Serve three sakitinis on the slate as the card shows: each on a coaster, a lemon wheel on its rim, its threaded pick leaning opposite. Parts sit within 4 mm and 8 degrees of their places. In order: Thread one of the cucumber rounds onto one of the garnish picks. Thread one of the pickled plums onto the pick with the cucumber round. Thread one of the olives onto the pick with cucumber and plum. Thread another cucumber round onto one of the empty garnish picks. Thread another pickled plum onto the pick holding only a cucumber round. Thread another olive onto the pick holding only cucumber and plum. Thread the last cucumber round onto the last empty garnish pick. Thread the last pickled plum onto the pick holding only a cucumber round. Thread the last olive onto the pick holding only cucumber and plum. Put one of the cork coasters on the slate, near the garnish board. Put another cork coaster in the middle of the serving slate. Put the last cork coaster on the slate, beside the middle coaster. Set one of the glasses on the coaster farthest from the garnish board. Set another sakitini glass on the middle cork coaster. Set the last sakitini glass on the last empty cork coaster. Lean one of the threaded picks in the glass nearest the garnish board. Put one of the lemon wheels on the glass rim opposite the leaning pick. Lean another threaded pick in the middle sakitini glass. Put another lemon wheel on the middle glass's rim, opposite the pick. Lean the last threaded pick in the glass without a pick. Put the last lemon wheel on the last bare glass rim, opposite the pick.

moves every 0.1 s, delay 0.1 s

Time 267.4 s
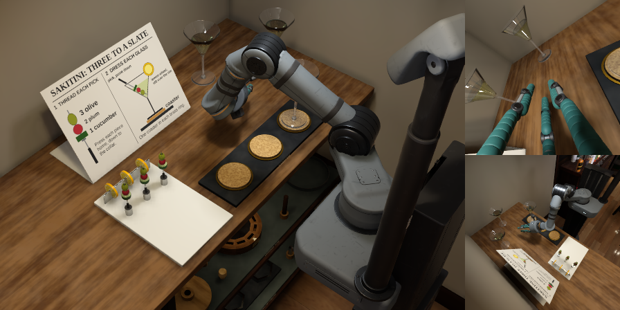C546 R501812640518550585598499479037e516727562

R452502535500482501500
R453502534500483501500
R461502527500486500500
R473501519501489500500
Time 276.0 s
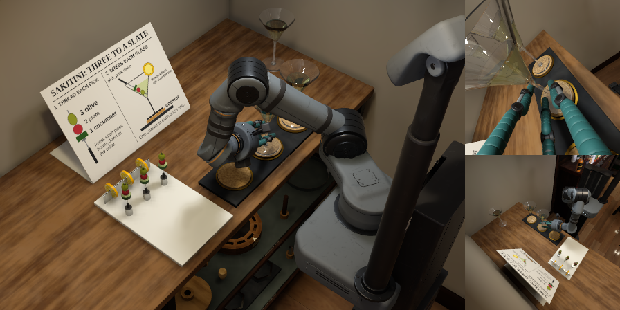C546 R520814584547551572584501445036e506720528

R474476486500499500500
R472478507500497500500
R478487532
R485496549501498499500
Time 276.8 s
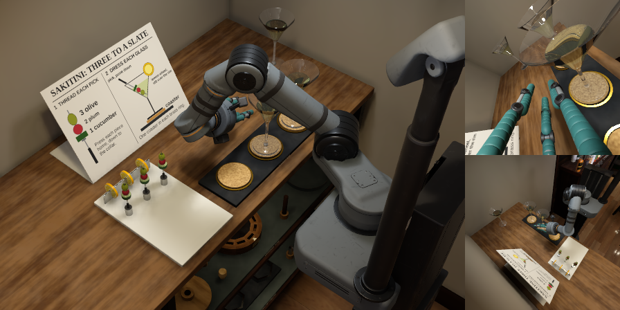C546 R505804605543551574586500450036e507719543

R504503559500496500500
R510502559
R516502558501497501500
R520502556501497501500
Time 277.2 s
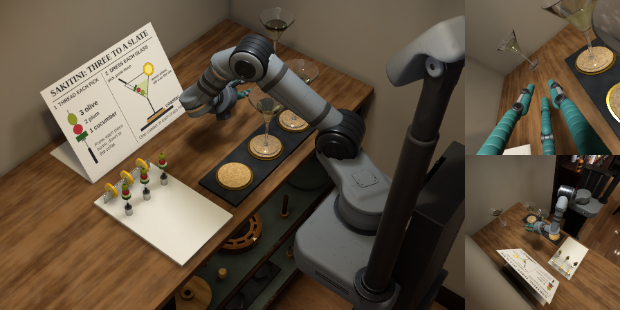C546 R507805629541551576588500452036e512723558

R523503555501497500500
R524503554501497500500
R525505554500497500500
R525507554500497500500
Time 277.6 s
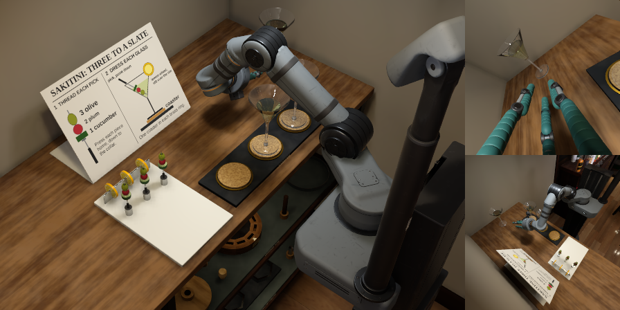C546 R517806652539550577589500455036e521727571

R524511553500497501500e526519530
R523514550501497501500
R519513540501497500500
R513511527
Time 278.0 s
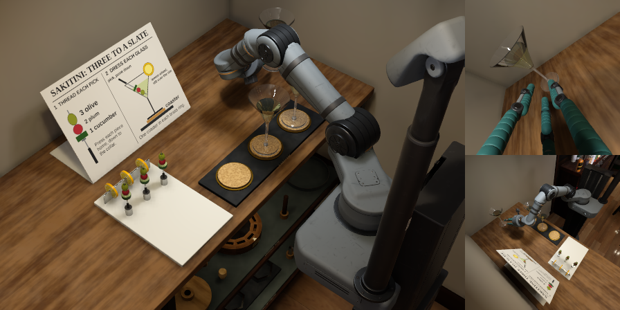C546 R527811674537550578591500458036e529736583

R506507514
R503504507
hold
R502501501500499500500
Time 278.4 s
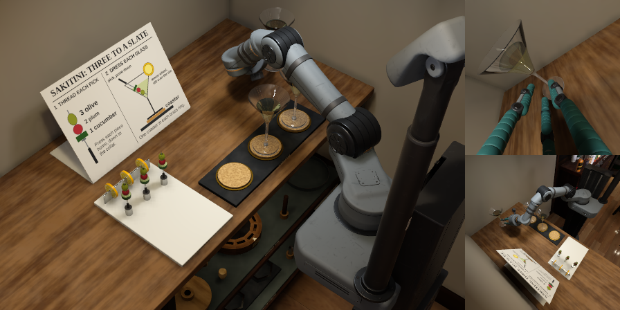C546 R529813679535550579591500459036e530738585

hold
hold
hold
R503504508
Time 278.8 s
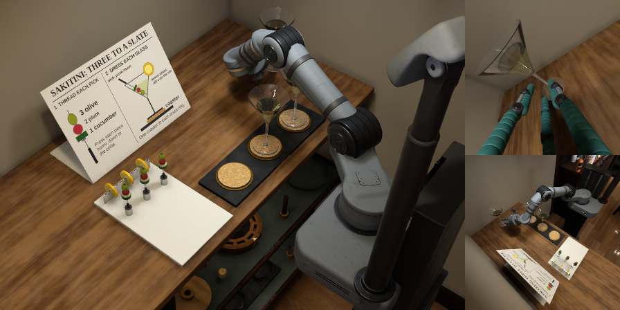C546 R529813679535550579592500460036e531738585

R506509516
R509513520
R508513520
R508512519
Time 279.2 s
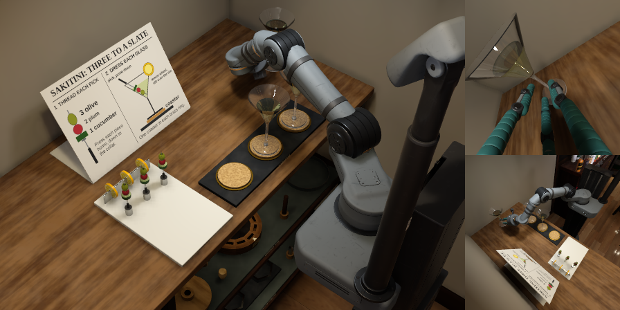C546 R532818686535550579591500459036e532745590

R507511518
R506509515
R504507511
R502503505
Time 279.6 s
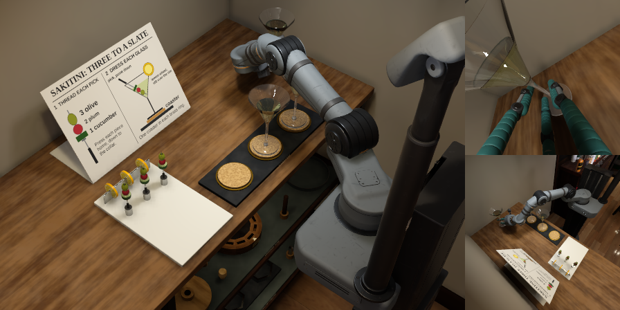C546 R535822693535550579591499460036e534752593

hold
R500500500
hold
R500500500500500501475
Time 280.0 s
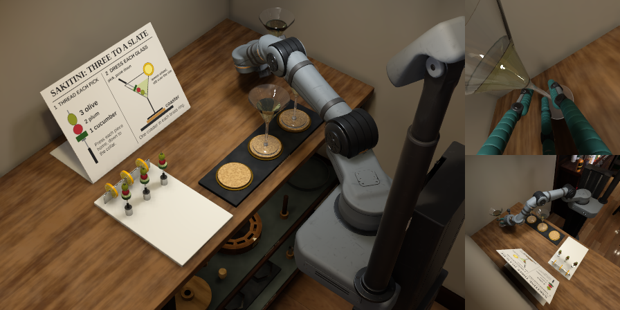C546 R536822694535550579592500460036e534752593

hold
R500500500500500500500
hold
hold
